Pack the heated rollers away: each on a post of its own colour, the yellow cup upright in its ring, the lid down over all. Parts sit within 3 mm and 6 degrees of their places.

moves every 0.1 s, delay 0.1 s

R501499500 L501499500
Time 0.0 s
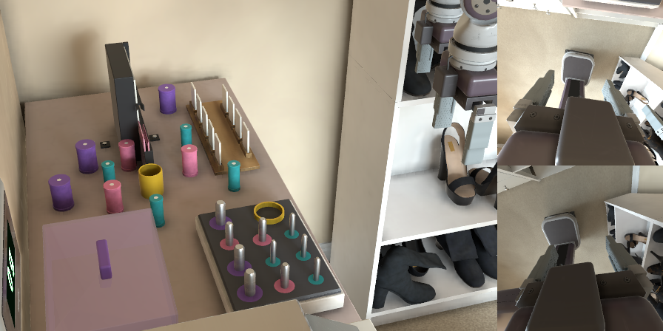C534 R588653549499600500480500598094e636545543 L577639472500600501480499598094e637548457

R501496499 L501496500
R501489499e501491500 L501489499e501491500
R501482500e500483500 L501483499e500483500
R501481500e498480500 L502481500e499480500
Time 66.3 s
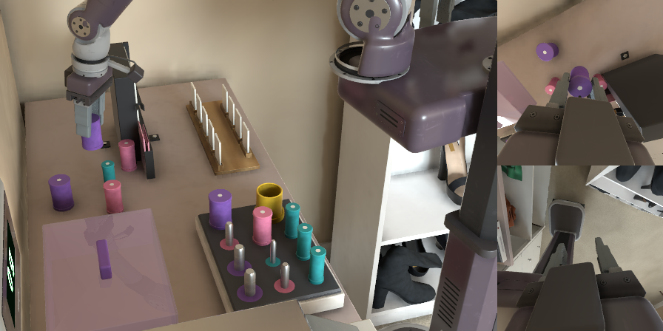C534 R594639586500600500569500573056e621522561 L422677543486599505527499596041e480575528

L528497452499491499500
L528498452500490499500
L528498452500489500500
L529498452499489500500
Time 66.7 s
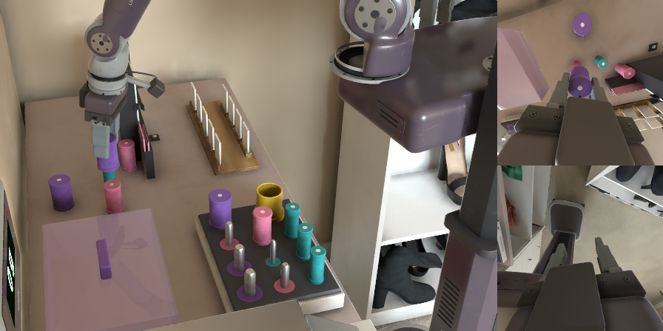C534 R594639586500600500569500573056e621522561 L434676523486599503513499599041e484565517

L533498454499489499500
L536497457499488499500
L539497461499488500500
L542498463500489500500
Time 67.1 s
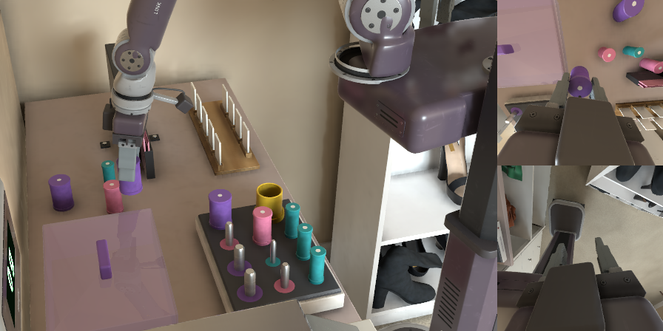C534 R594639586500600500569500573056e621522561 L448675504486599500496500600041e490558506

L544498466500488499500
L545498468500488499500
L546498469500487499500e521491481
Re501500499 L547498469499485499500e528494482
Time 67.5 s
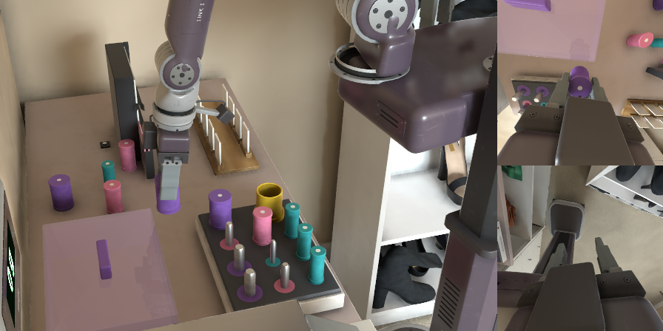C534 R594639586500600500569500573056e621522561 L467675489486599498479499598041e498553497

Re500499500 L547498469499484499500e533497484
Re499498501 L545498470500483500500e534499485
L539498473500484500500
L534499476500486499500
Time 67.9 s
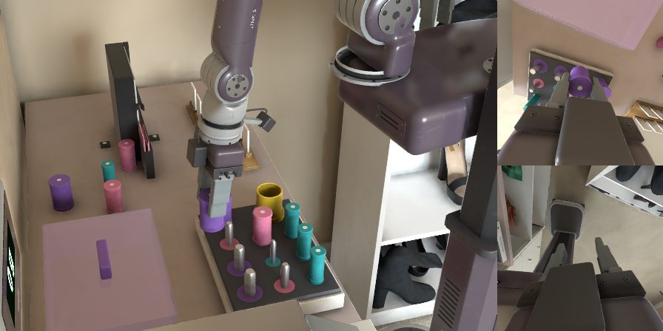C534 R594639586500600500569500573056e621522561 L486674477487599494456500590041e511551490

Re500499500 L526499482500489499500e503495482
L517499487500492500500e497494484
Re500500499 L510500492500495500500e496497488
L506500497e498499494
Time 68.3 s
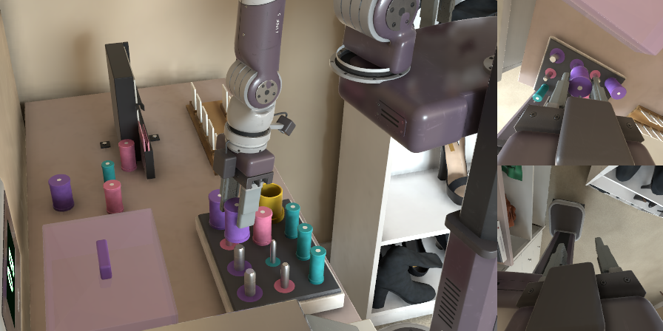C534 R594639586500600500569500573056e621522562 L495674470489599492443500582041e515549484

L503499499e500499498
Le500499500
hold
hold
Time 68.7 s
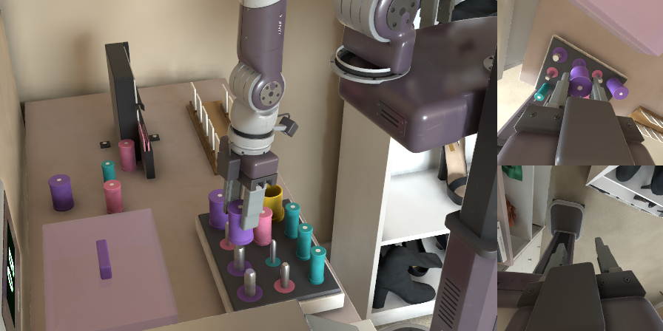C534 R594639586500600500569500573056e621522561 L496674470489599492442500582041e514549483

hold
hold
hold
L500500501
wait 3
L500503500
